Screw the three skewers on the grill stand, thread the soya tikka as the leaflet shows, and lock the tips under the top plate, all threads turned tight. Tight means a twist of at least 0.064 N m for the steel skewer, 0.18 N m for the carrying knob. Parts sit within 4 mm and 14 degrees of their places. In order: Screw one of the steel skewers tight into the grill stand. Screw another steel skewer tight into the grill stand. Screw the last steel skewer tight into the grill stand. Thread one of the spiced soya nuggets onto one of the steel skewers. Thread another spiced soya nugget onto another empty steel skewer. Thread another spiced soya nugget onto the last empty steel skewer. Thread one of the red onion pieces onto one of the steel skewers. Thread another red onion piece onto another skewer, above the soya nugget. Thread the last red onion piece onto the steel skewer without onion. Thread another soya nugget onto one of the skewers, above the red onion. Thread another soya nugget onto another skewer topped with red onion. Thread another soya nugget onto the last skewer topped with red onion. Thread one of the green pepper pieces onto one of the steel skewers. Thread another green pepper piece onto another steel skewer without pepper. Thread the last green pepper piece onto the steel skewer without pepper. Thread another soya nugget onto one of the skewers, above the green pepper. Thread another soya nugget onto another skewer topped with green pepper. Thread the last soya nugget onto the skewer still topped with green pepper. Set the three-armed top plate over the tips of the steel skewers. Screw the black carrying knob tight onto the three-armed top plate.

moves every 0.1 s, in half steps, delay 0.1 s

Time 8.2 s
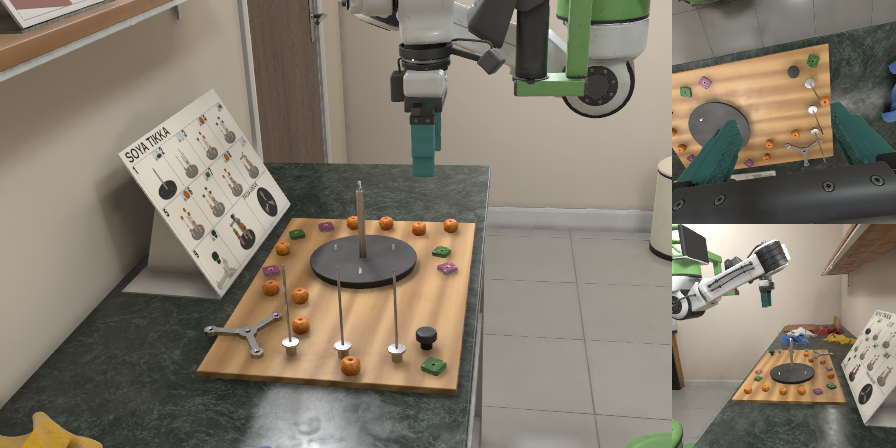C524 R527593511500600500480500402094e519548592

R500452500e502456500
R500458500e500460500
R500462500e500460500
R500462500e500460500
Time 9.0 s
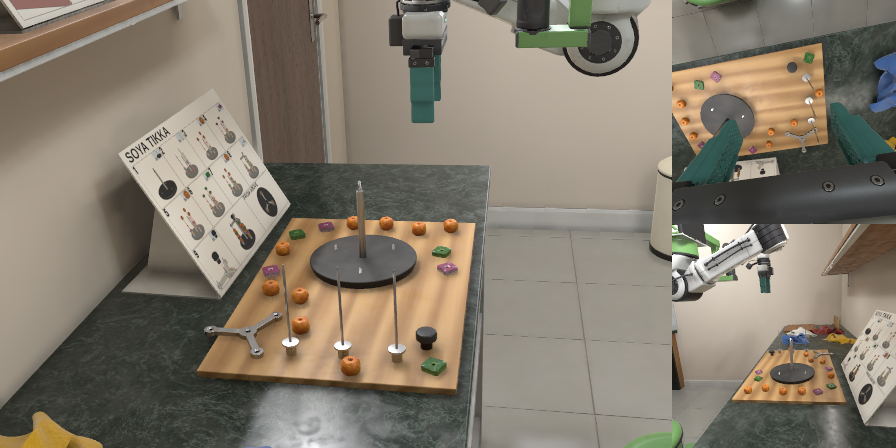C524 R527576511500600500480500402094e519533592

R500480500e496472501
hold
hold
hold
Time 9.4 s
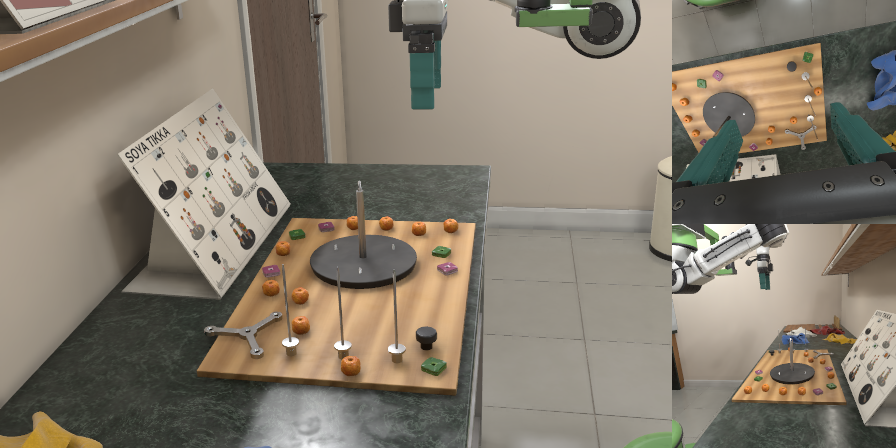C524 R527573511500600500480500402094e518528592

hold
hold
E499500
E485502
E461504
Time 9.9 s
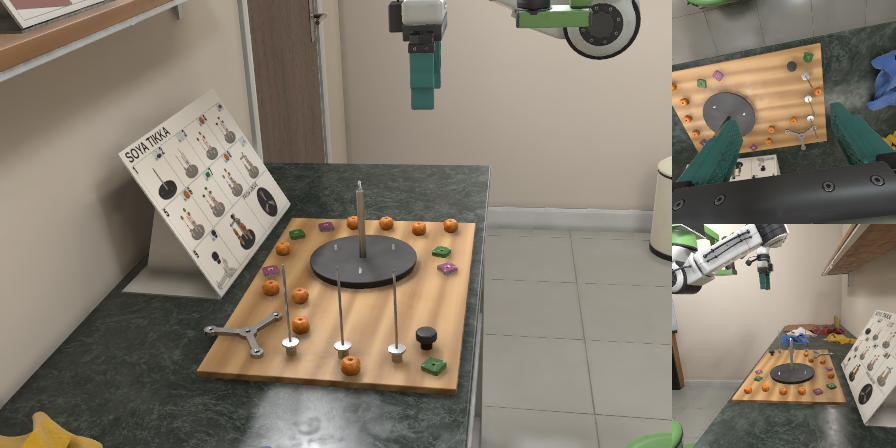C524 R527573511500600500480500402094e518527592

E439507
E435507
E453505
hold
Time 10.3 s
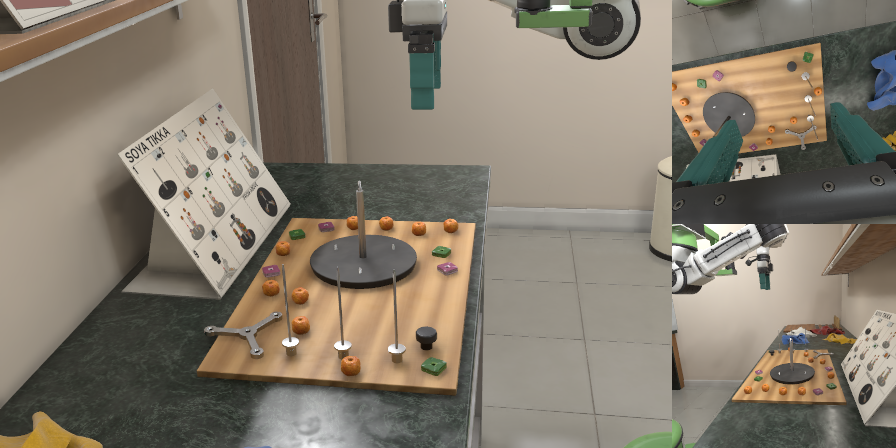C524 R527573511500600500480500402094e518527592

hold
hold
hold
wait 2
R496512497500498500460
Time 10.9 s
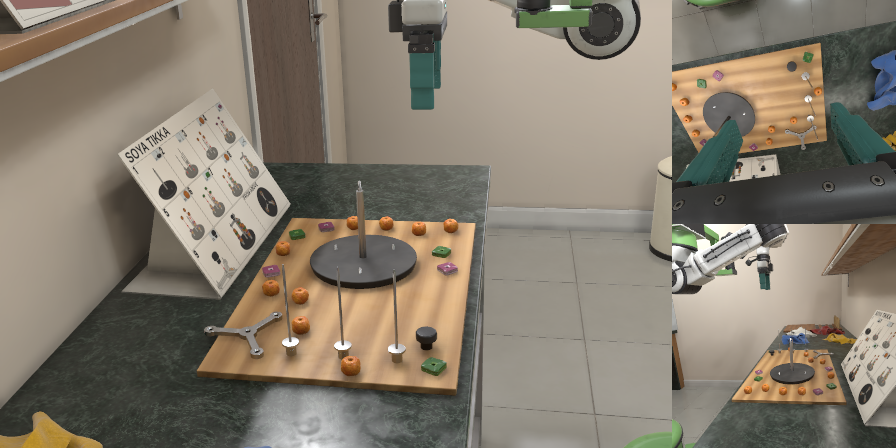C524 R527573511500600500480500402094e518527592

R492530493500494500460
R484560485500488500460
R479584479500482500500
R474602473500480500460
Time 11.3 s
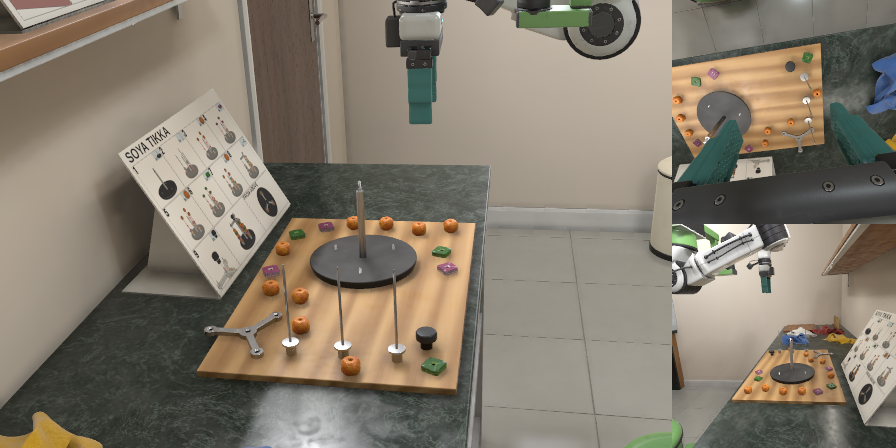C524 R525582509500600500486500401085e516535590

R471610472500478500460
R471614472498476501460
R471614472498478501460
R472608473500478500500
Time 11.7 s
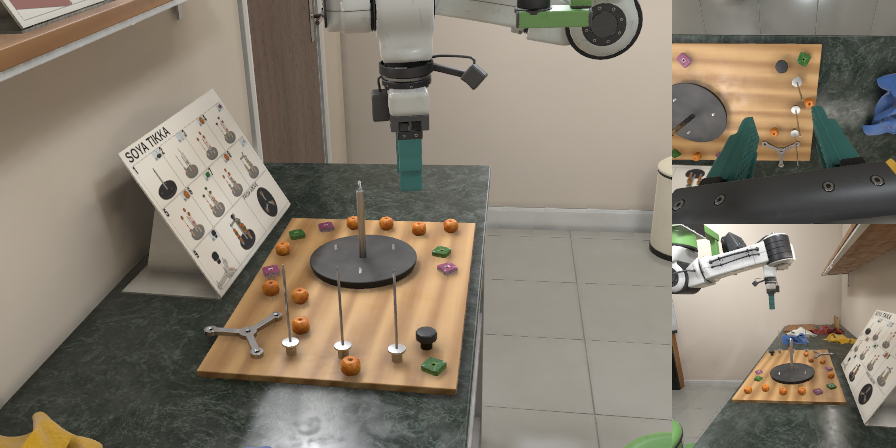C524 R518605503500600500503500400049e512549585

R475596474500480500500
R483570482498486501500
R489542490499492503500
R494518496
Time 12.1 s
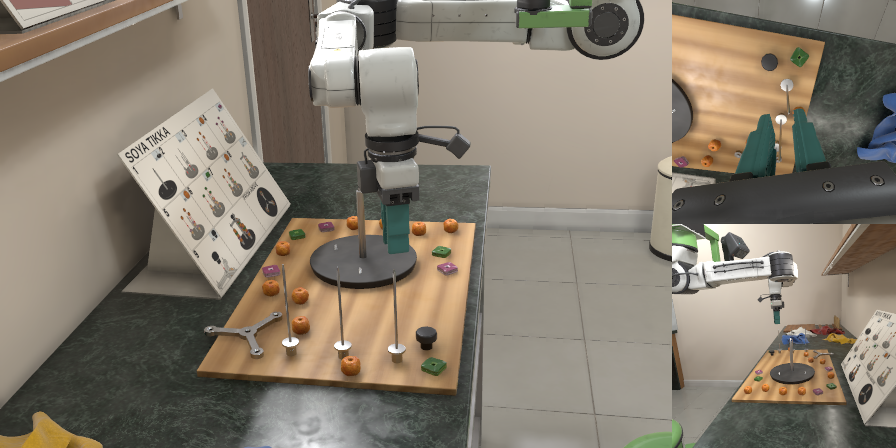C524 R514623498501600500515500401022e510558580

hold
hold
hold
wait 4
R501516497
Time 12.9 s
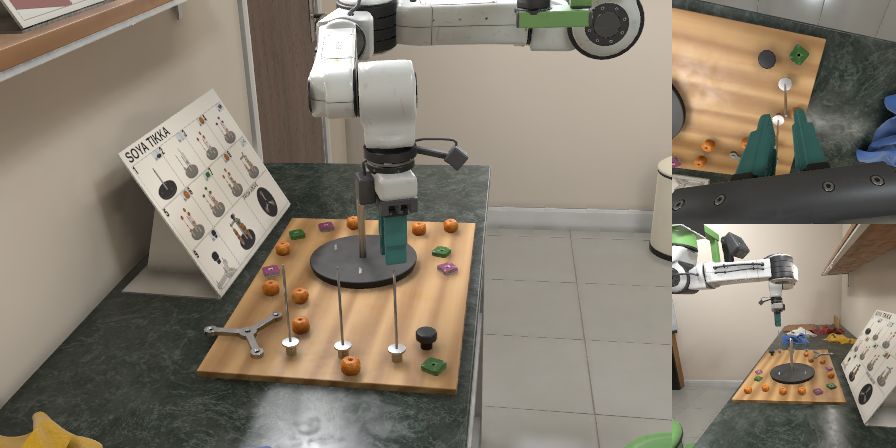C524 R513625498500600500516500401022e510558580

R500536496
R501558497
R500570500
R500564500
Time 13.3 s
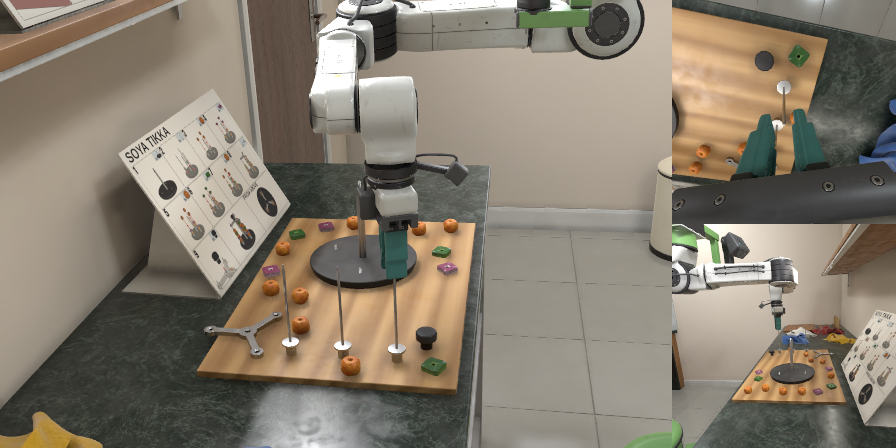C524 R513632497500600500516500401022e510562579

R500548500
R501526502500498500500
hold
hold
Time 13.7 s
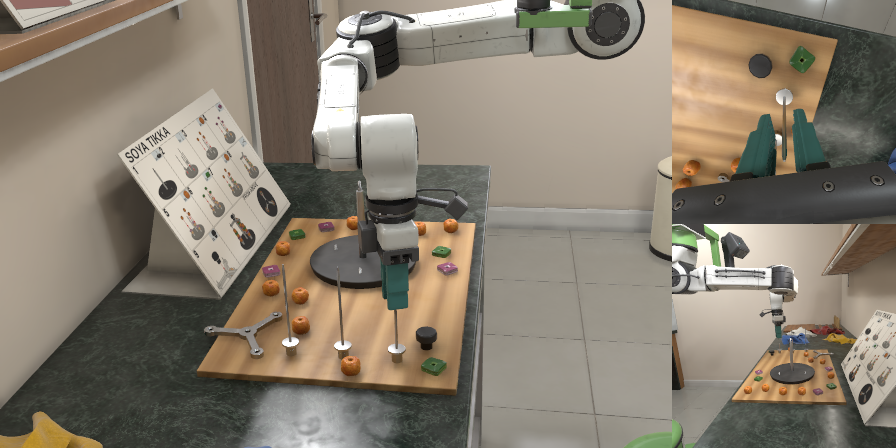C524 R513642498500600500516500401022e510568579

R500498500500500500478
hold
hold
hold
hold
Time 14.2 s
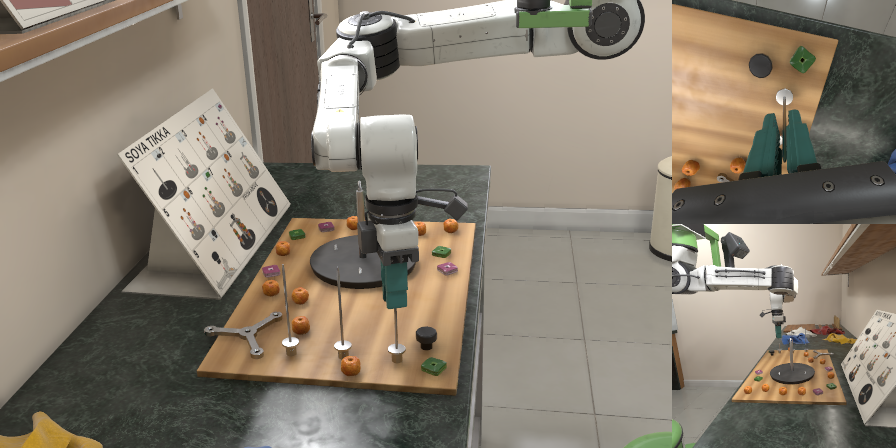C524 R513642498500600500516500401004e510568579

hold
R500500500
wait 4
R500502500
hold
hold
R500486500
R501468502
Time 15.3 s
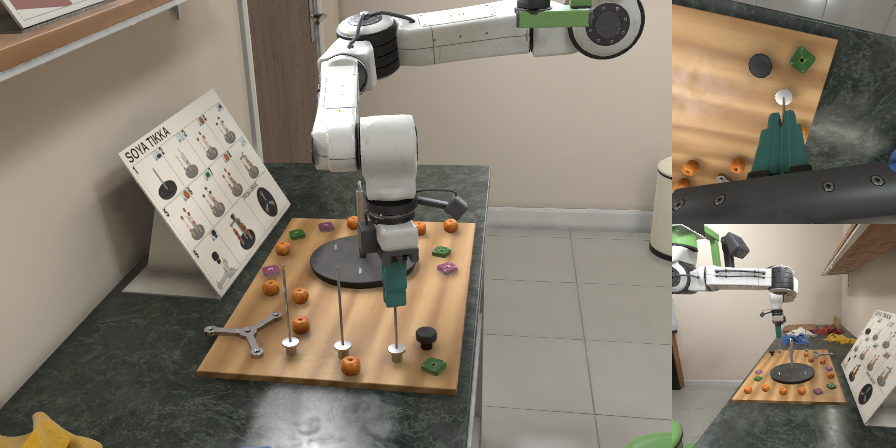C524 R513642498500600500516500401003e510568579

R501444513
R504434531500496500500
R504448565500492500500
R507470594499490498500
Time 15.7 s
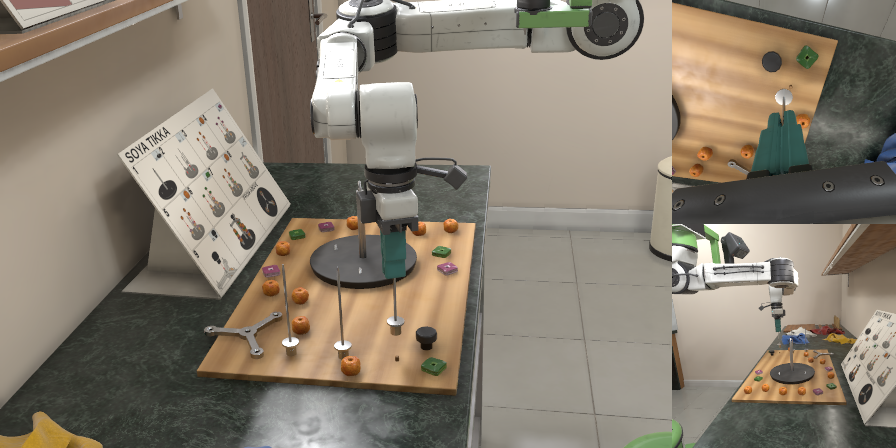C524 R514630504500600500519500402003e511561586

R506488616499488498500
R508496625502486499500e536498624
R509498626502484499500
R509498626502484499500
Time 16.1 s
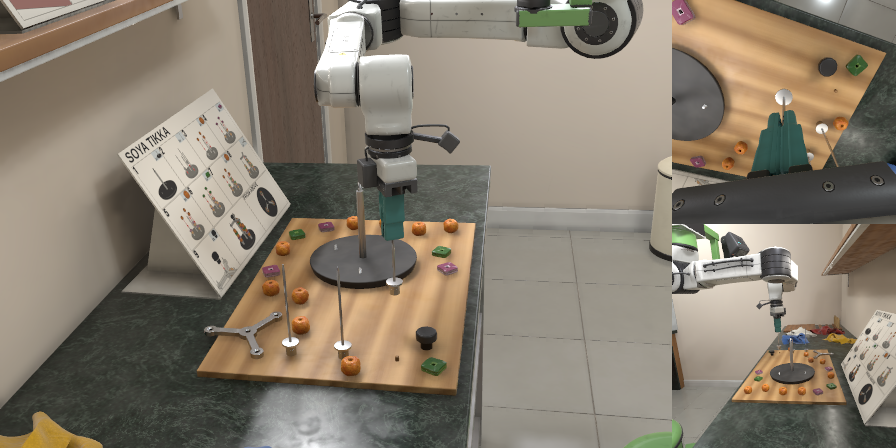C524 R515628530500600499529499404003e518559612

R508498629502486499500
R508498629500486500500
R507498627500486500500
R508498625500486500500
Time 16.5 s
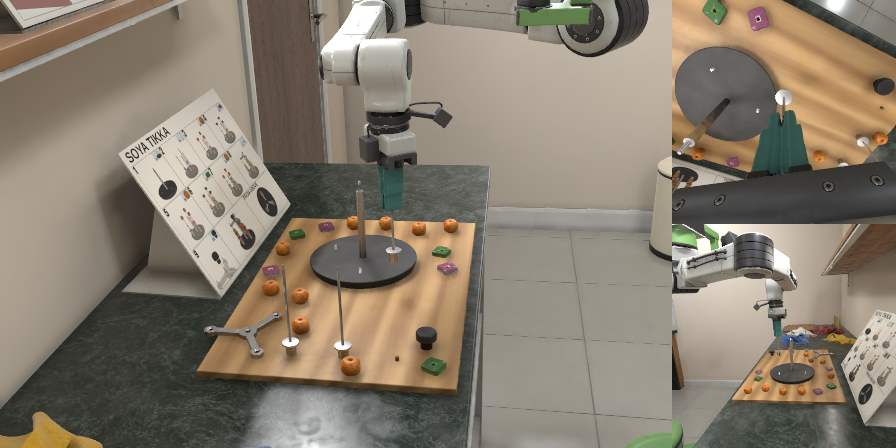C524 R517628557500600499539499408003e535557637

R508498620502486499500
R507498609502486499500
R504500580502490499500e569500547
R503500549500494500500
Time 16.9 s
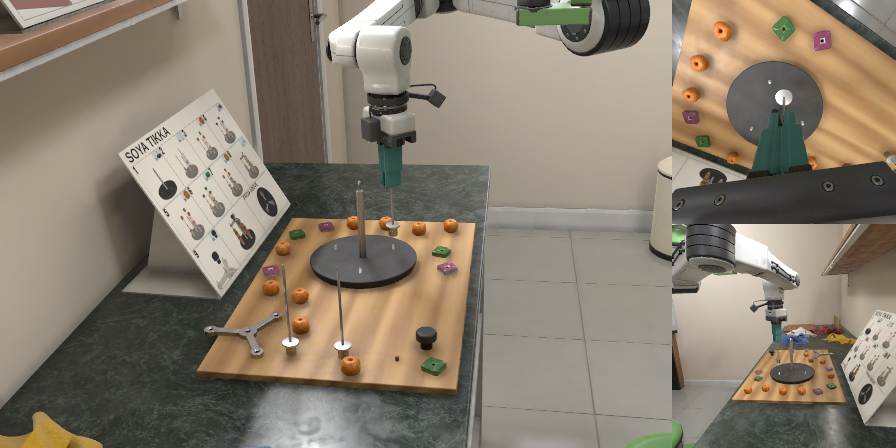C524 R518628579500600500547500412003e554555652

R502498523
hold
R500500500
hold
hold
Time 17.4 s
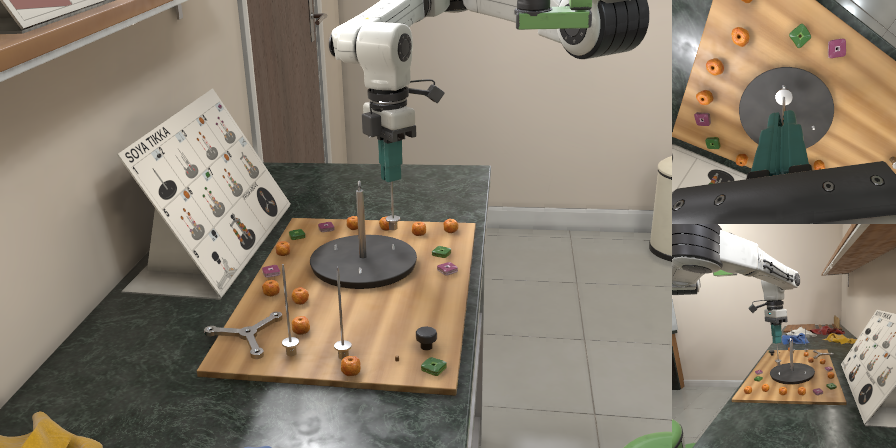C524 R518628583500600500548500413003e557556654

R499516498
R499532498
R497540499
R500536500
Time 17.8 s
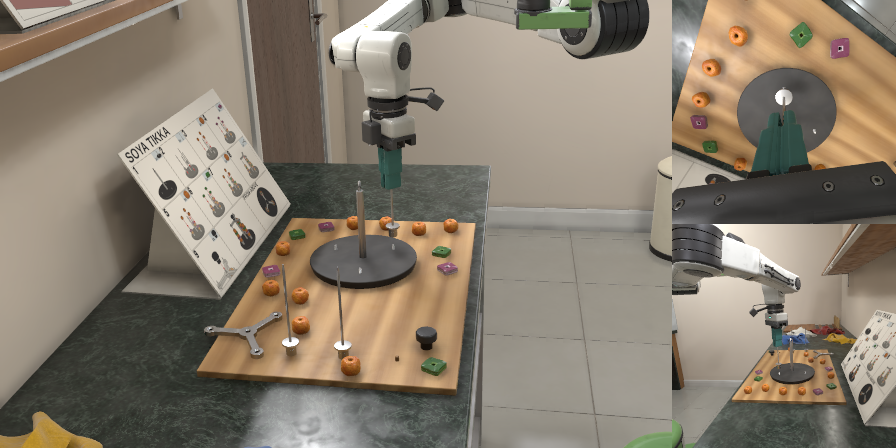C524 R518633582501600500549499413003e556558654

R500526500
R500514500
R500506500
R498502501500500500500
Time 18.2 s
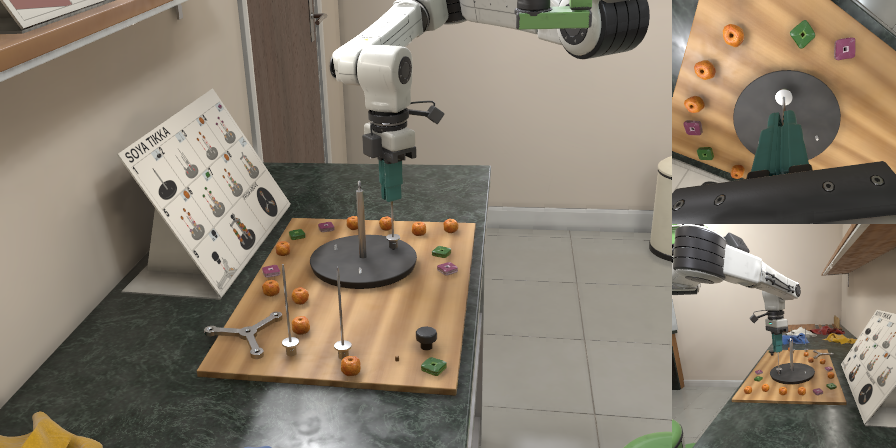C524 R518637582500600500549500413003e555561654

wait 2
R500502500500530500500
R500502500500562500500
R498502501500590500500
R498502501500610500500e504518505
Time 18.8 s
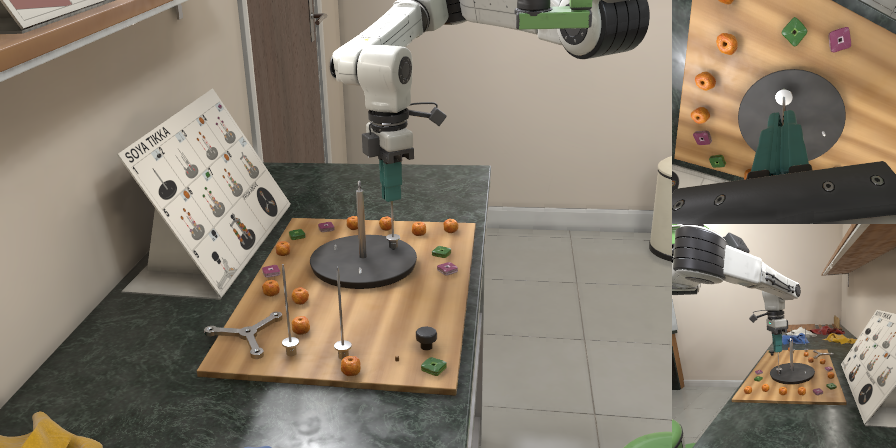C524 R518637582500600500522500402003e555562654

R498502501500620500500
R500502500500622500500e506522504
R500502500500622500500
R500502500500622500500
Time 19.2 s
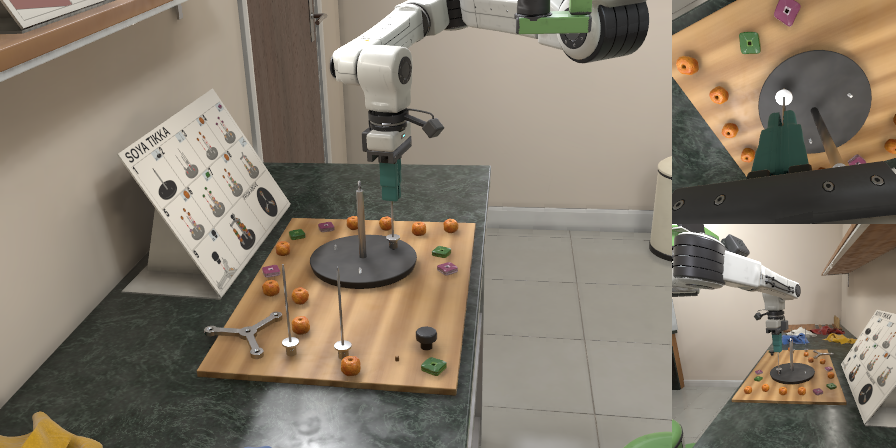C524 R518637582500600500440500420003e556566654

R500502500500622500500e505524502
R500502500500622500500
R500502500500622500500
R500502500500620500500e507528501
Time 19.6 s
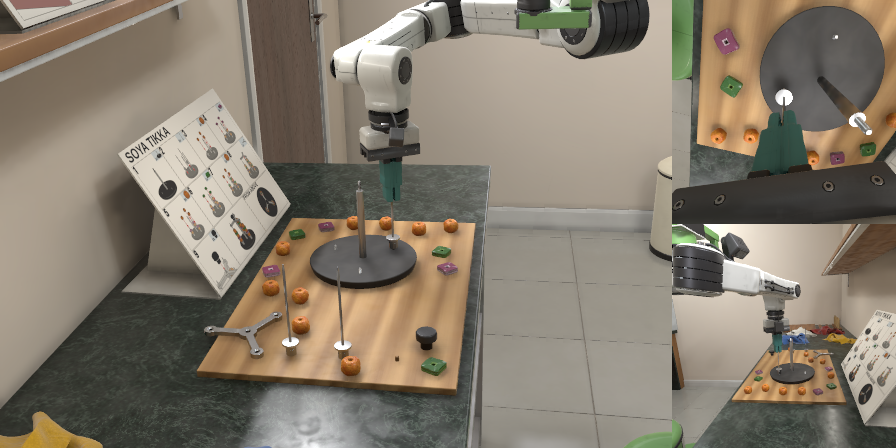C524 R518637582500600500400500496003e557570654

R500502500500620500500
R500502500500620500500
R500502500500622500500
R500502500500622500500
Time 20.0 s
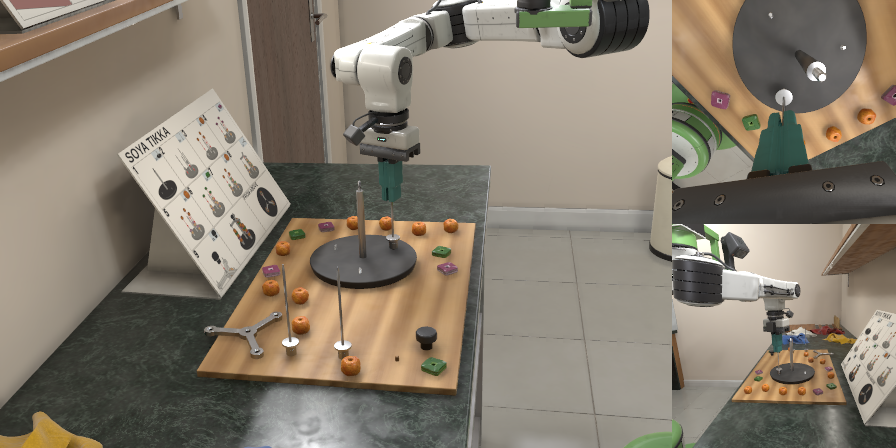C524 R518637582500600500432500574003e558575654

R500502500500622500500e508536498
R500502500500620500500
R500502500500620500500
R498502501500620500500
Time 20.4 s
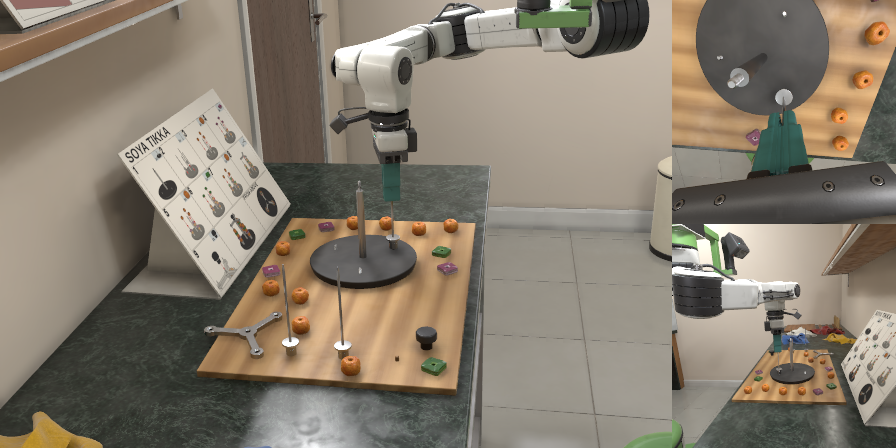C524 R518637582500600500514500599003e559581653

R498502501500622500500
R498502501500622500500e507540492
R498502501500622500500
R498502501500620500500
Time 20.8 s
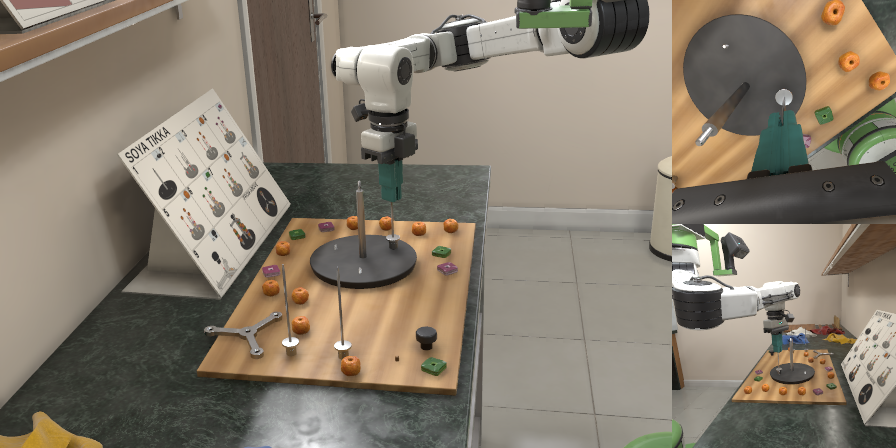C524 R518637582500600500585500552003e561589652

R500502500500620500500
R500502500500618500500
R500502500500598500500e504522494
R498504501500570500510
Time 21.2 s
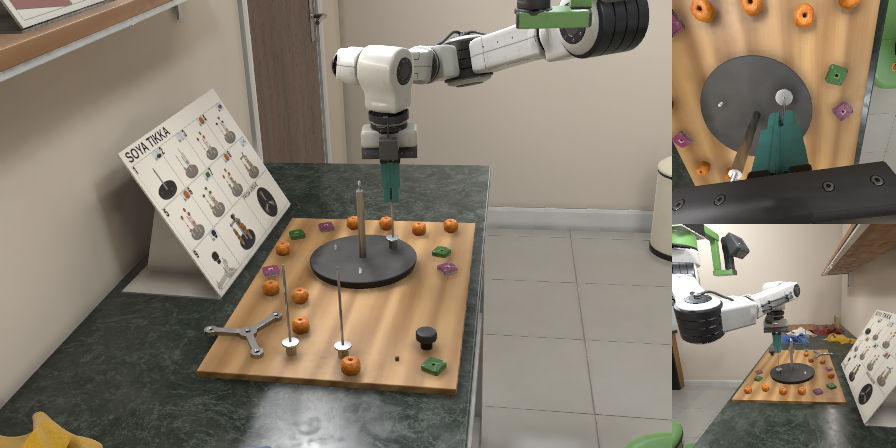C524 R518638582500600500595500470003e562595650

R498504501500538500500
Re505514496
hold
hold
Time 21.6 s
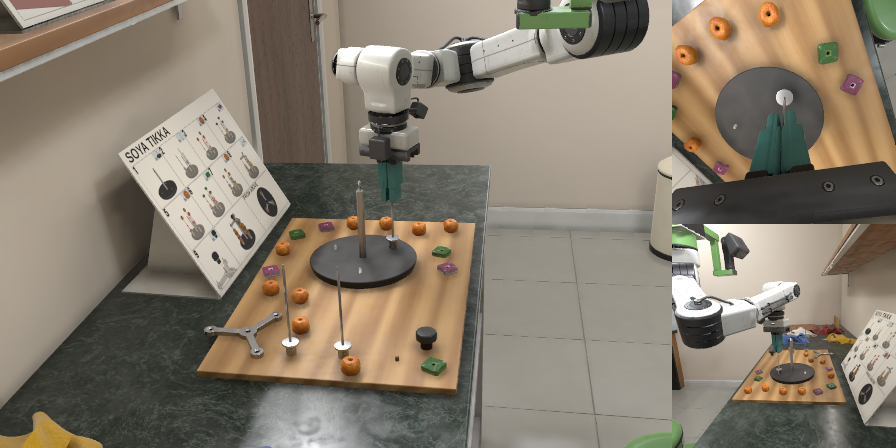C524 R518638582500600500586500448013e562597649

R502498499
R502498499500496500500
R500498500500472500500
R500498500500444500500e493460514
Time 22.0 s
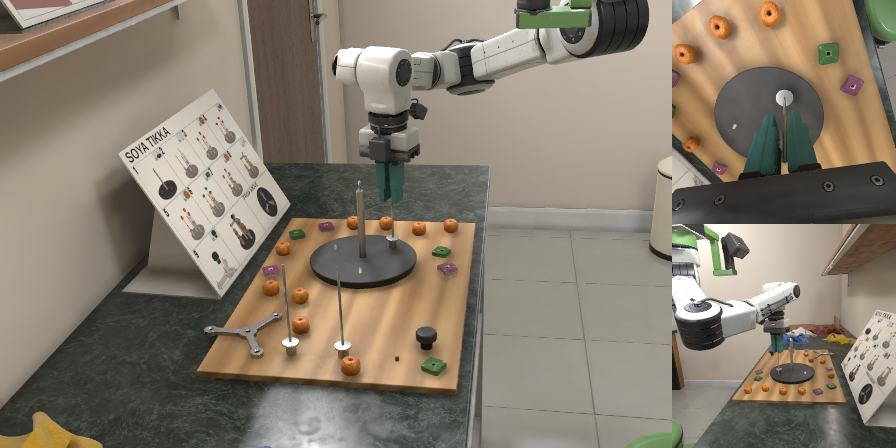C524 R518638582500600500589500455013e562596650

R500498500500416500500e489438519
R500498500500398500500
R500500500500390500500
R500500500498388501500
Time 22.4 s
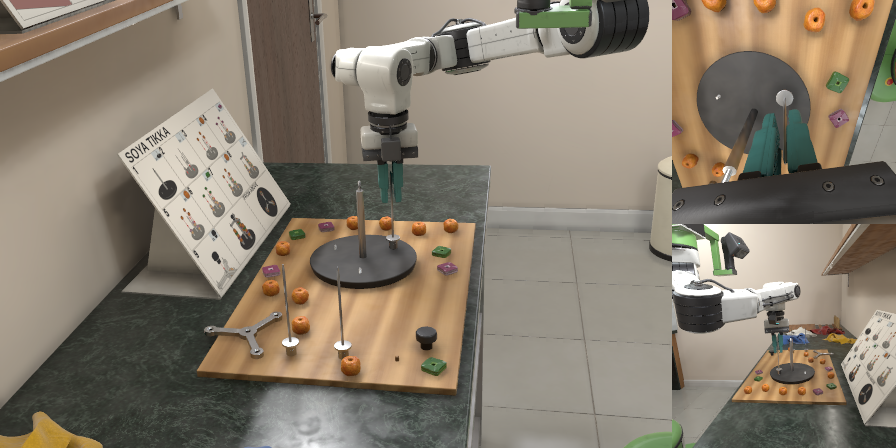C524 R518638582500600500597500523013e560585653

R500500500500388500500
R500498500500388500500
R502498499500388500500
R500500500500388500500
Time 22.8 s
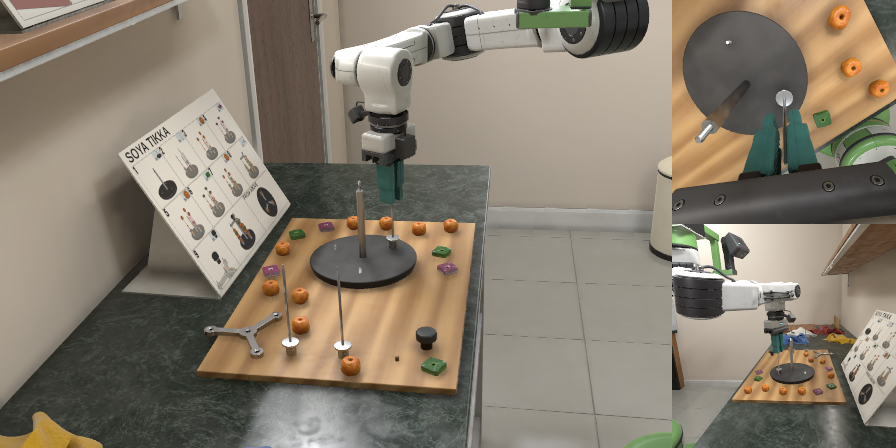C524 R518638582500600500550500587013e559578654

R500500500500386500500e496480502
R500500500500386500500
R500498500500388500500
R500498500500388500500
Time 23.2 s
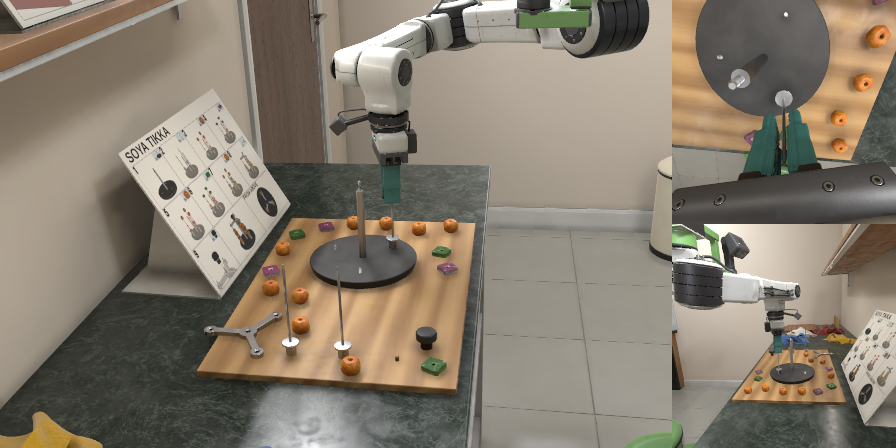C524 R518638582500600500471500596013e558573654

R500500500499388498500
R500500500499386498500e499486503
R500500500500386500500
R502500499500388500500
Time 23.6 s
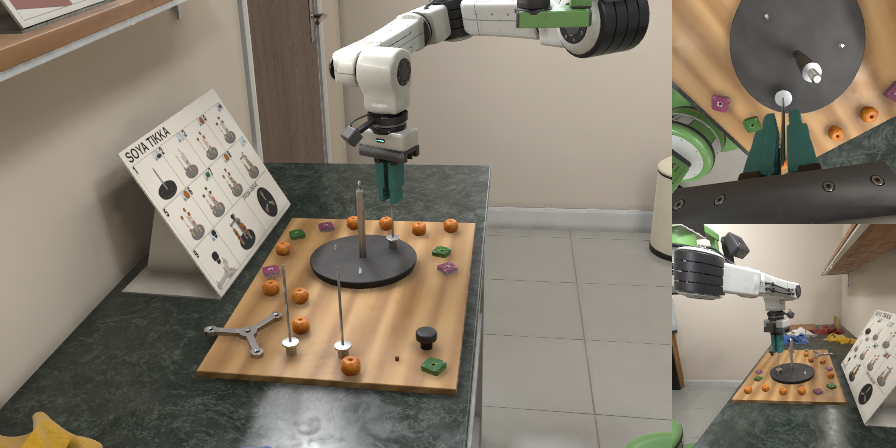C524 R518638582500600500410500543013e557569654

R502498499500388500500
R500498500498388501500
R501500502500386500500
R500500500500386500500e497488499
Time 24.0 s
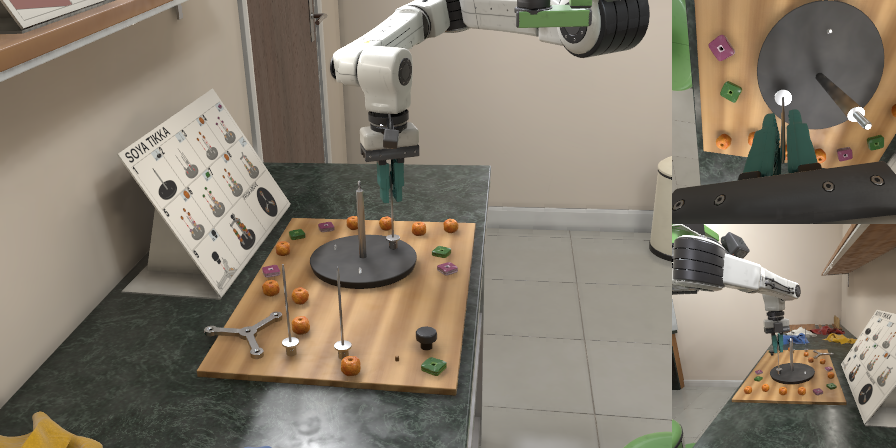C524 R518638582500600500407500463013e556564654

R500498500500388500500
R500498500500392500487
R500500500500410500500
R500500500500434500500
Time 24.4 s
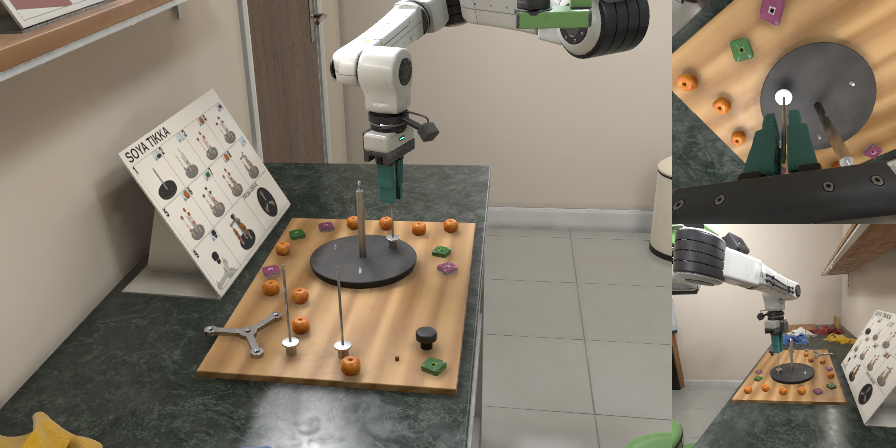C524 R518638582500600500457500410013e555562654

R500500500500464500500
hold
hold
hold
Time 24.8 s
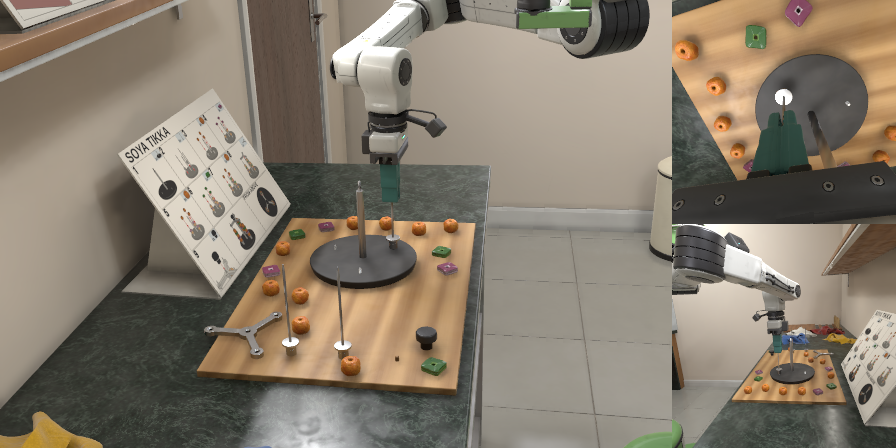C524 R518638582500600500472500404003e555561654

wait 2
R502500499500528500500
R502500499500558500500e504514503
R500500500499584498500
R500500500499602498500
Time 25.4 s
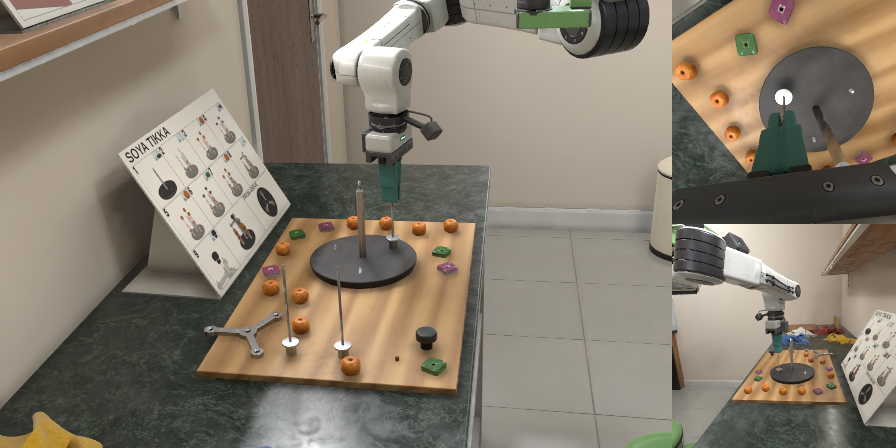C524 R518638582500600500447500415003e555562654

R500500500500612500500
R500500500500612500500
R499500498500612500500e503522501
R499500498500612500500
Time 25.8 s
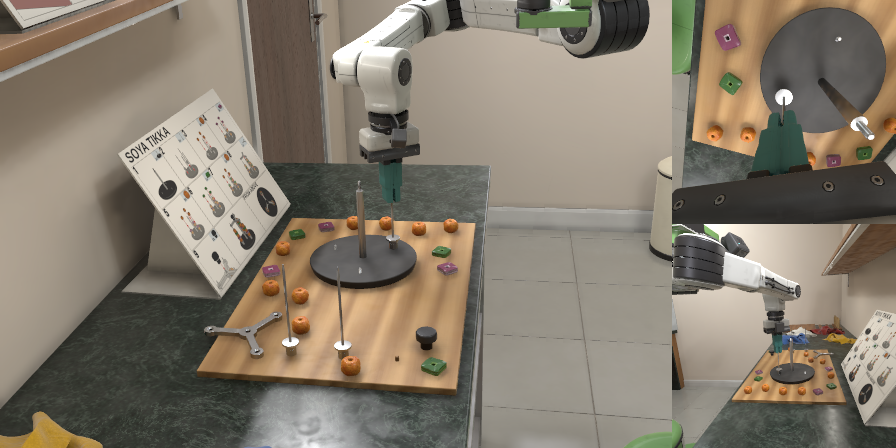C524 R518638582500600500401500489003e556566654

R499500498500614500500
R499500498500614500500
R499500498500612500500e504524500
R497500499500612500500
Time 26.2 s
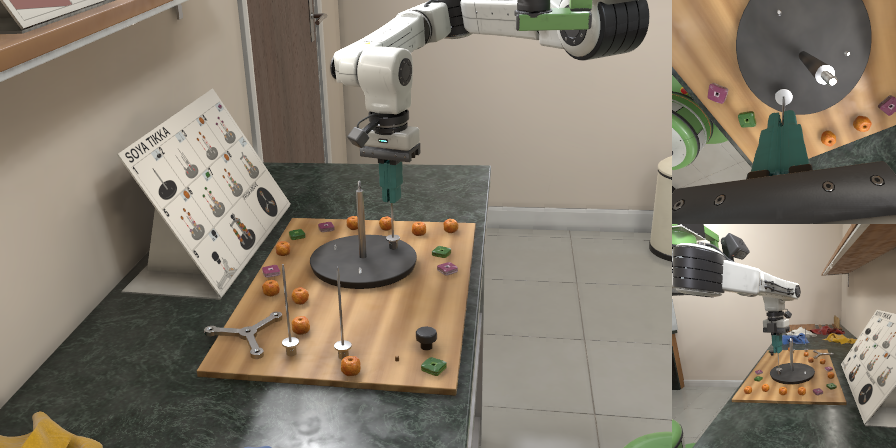C524 R518638582500600500424500565003e557570654

R497500499500614500500
R497500499500614500500
R497500499500612500500e507530501
R497500499500612500500
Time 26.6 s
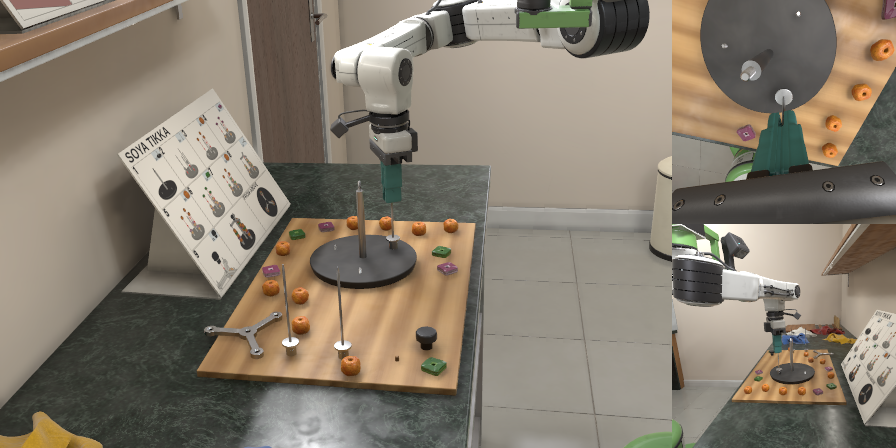C524 R518638582500600500496500600003e558575654

R497500499500614500500
R496500502500614500500
R496500502500612500500
R496500502500612500500
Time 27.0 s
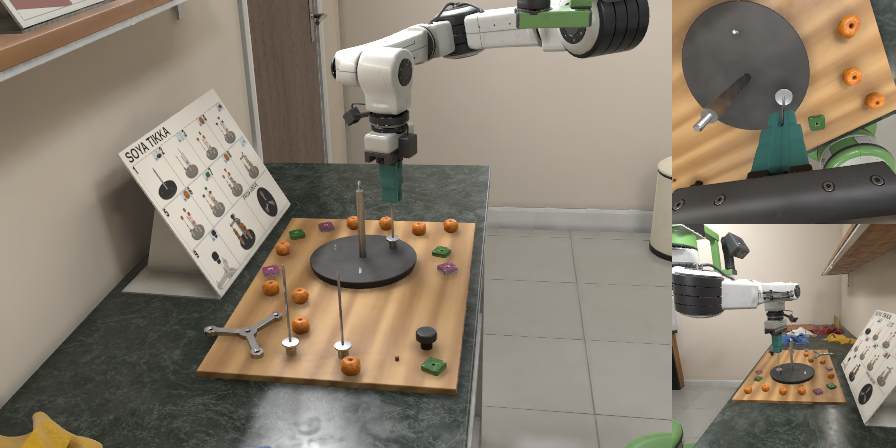C524 R518638582500600500570500571003e559580654

R498500501500614500500e506534495
R498500501500614500500
R498500501500614500500
R499500503500610500500
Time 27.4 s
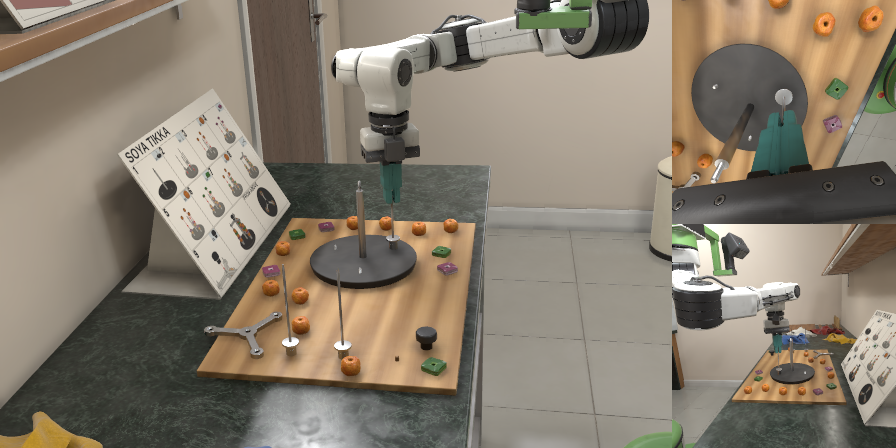C524 R518638582500600500600500496003e560587652

R499500503500590500500e507534492
R499500503500566500510e512558483
R499500503500536500509e509552481
hold
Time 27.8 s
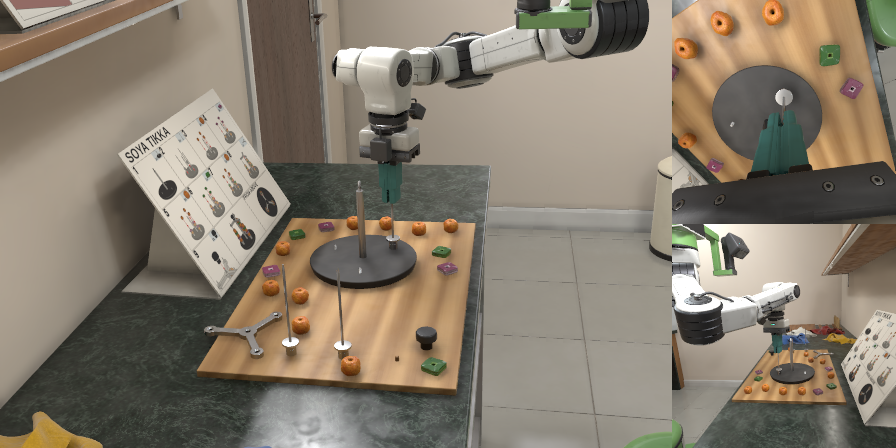C524 R518638582500600500586500449003e562596650

hold
R500500500
hold
R502500499500496500500
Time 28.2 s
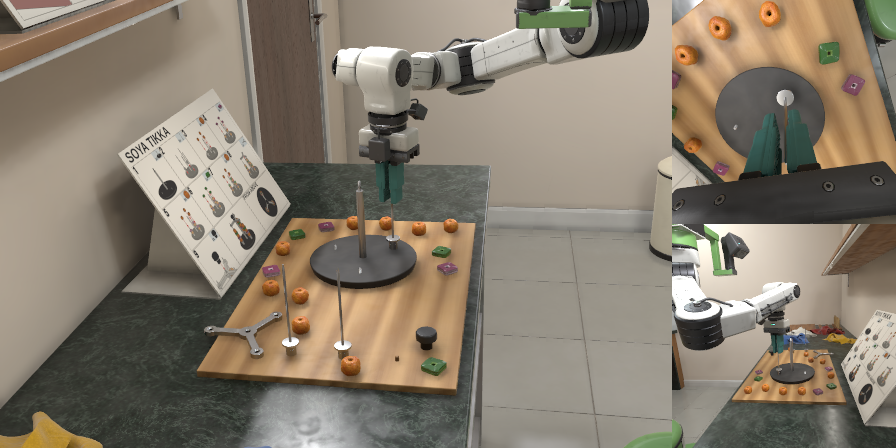C524 R518638582500600500586500448012e562597650

R502500499500472500500
R500498500500444500500
R500498500500416500500e488440517
R500500500500398500500
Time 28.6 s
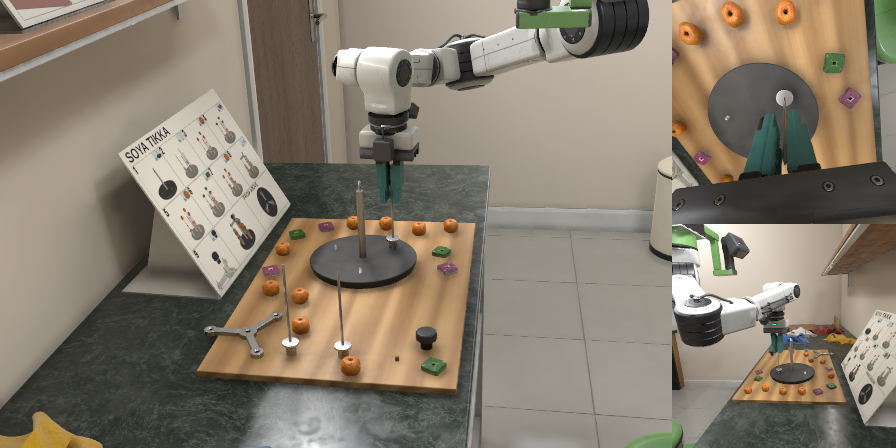C524 R518638582500600500599500483012e561591651

R500500500500390500500
R499500498500388500500
R500498500500388500500
R500498500500388500500
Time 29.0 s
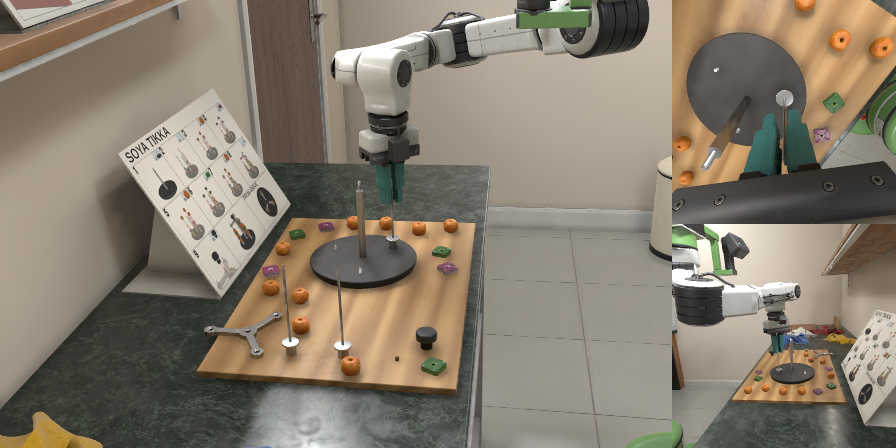C524 R518638582500600501580500560012e559582653

R502500499500388500500
R500500500500386500500
R501498502500386500500e500480504
R500498500499388498500
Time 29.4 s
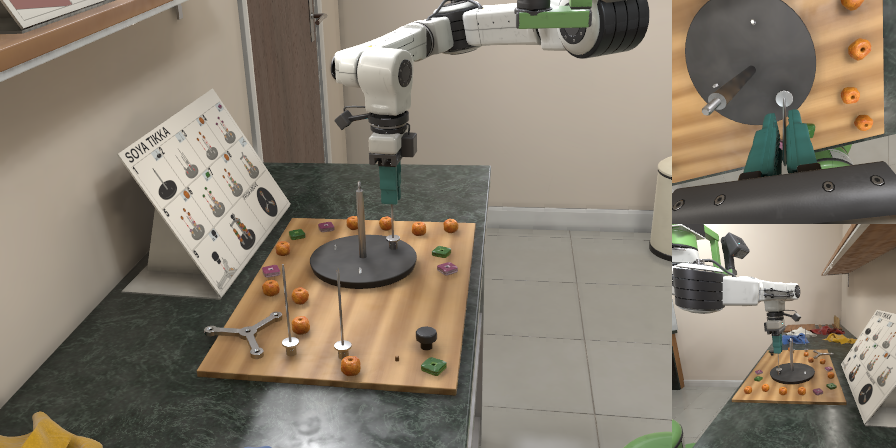C524 R518638582500600501511499599012e558576654

R500498500499388498500
R500500500500388500500
R502500499498386501500
R502500499498386501500
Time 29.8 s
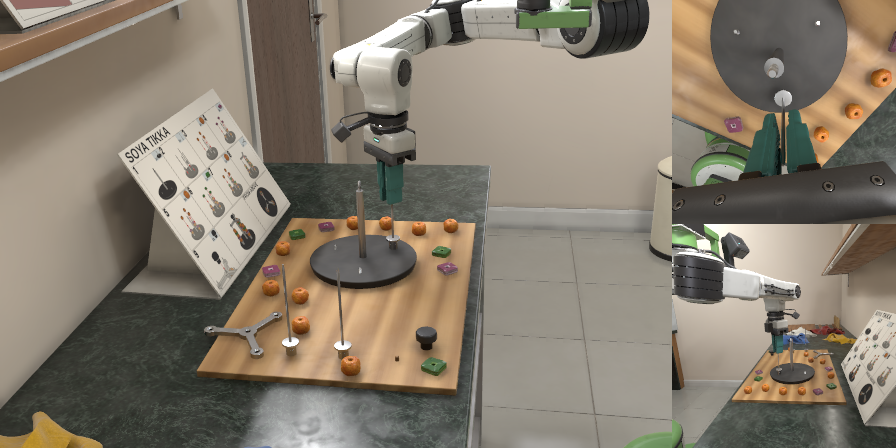C524 R518638582500600500435500576012e557571654

R500500500500388500500
R500498500500388500500e494484496
R500498500500388500500
R500498500500388500500
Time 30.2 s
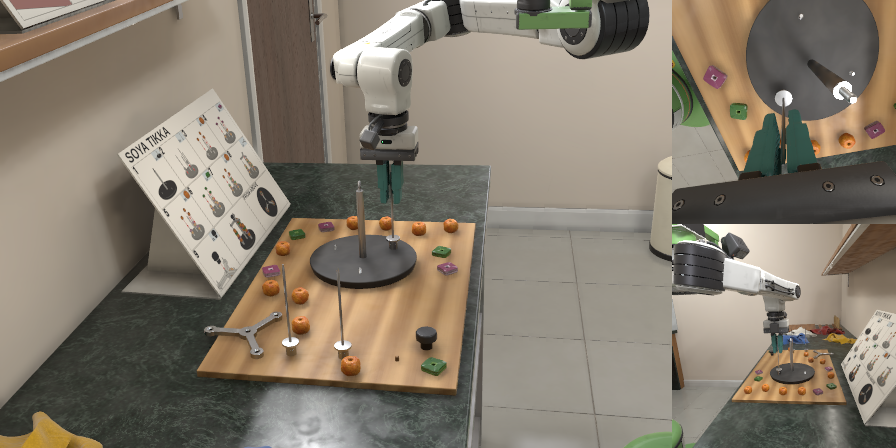C524 R518638582500600500400500504012e556567654

R500500500500386500500
R500500500500386500500
R501500502500388500500e500490500
R500498500500392500488
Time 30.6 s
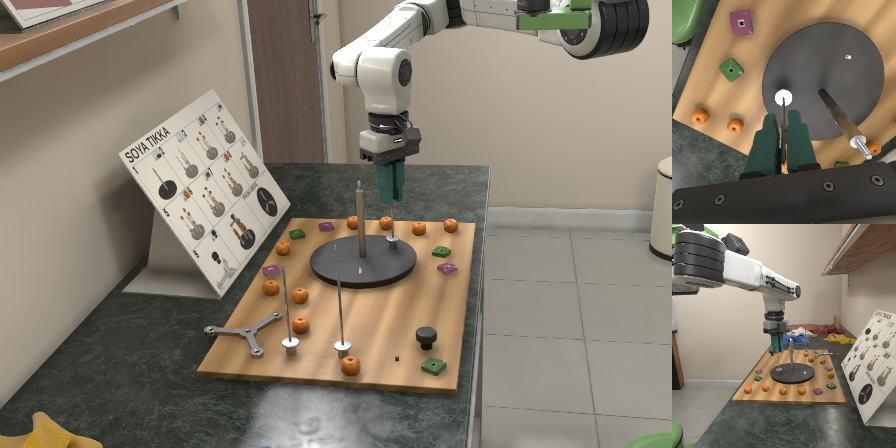C524 R518638582500600500429500429012e556563654

R500500500500410500500
R502502499500434500500
R500498500500464500500
R500498500
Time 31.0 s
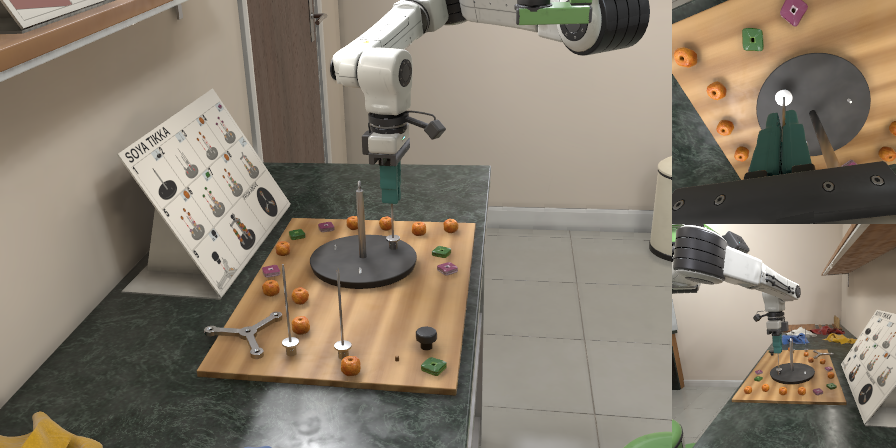C524 R518638582500600500472500404004e555561654

hold
R500498500500500500500
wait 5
R500496500
hold
hold
R500496500500528500500
R500496500500558500500
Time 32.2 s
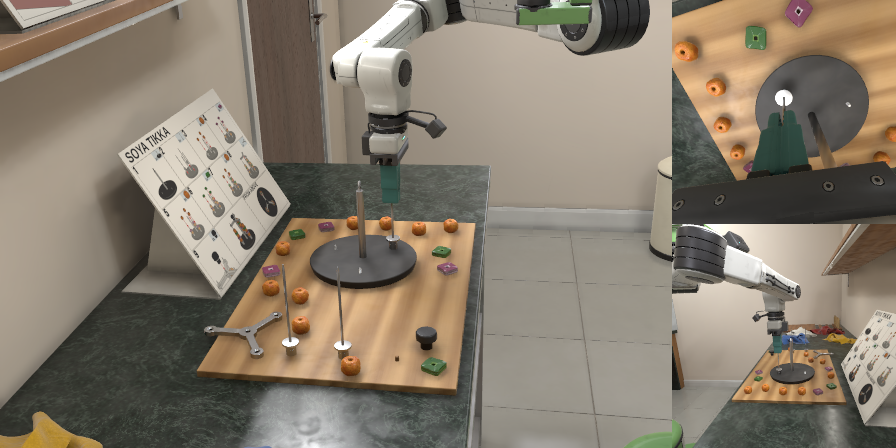C524 R518638582500600500466500406003e555561653

R500496500500584500500
R500496500500602500500
R500496500500612500500
R500496500500612500500e505520502
